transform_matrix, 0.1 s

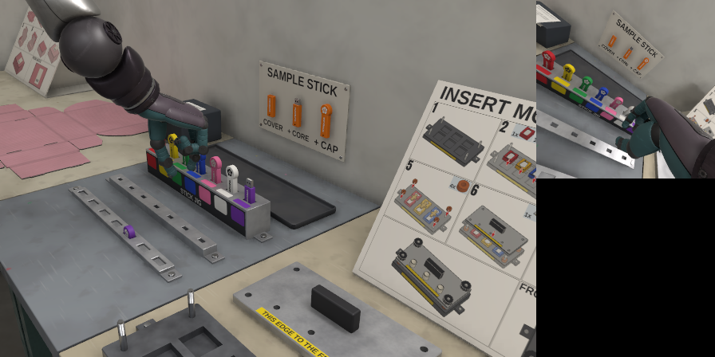R 522 -59 114, 5 0 -100, 100 -6 5, 8, tips 15 30 125, 15 64 125, 6 43 74, -10 40 66, -21 39 60. Base. Camera 145 -735 447, 58 70 -42, 78 -63 1
matrix: 0.063 0.997 0.048 0.522 0.998 -0.063 0.004 -0.059 0.007 0.047 -0.999 0.114; gripper: 0.008; thumb: 0.015 0.030 0.125; index: 0.015 0.064 0.125; middle: 0.006 0.043 0.074; ring: -0.010 0.040 0.066; little: -0.021 0.039 0.060
base: 0.000 0.000 0.000

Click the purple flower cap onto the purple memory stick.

matrix: 0.063 0.997 0.046 0.471 0.998 -0.063 0.003 -0.045 0.006 0.046 -0.999 0.076; gripper: 0.009
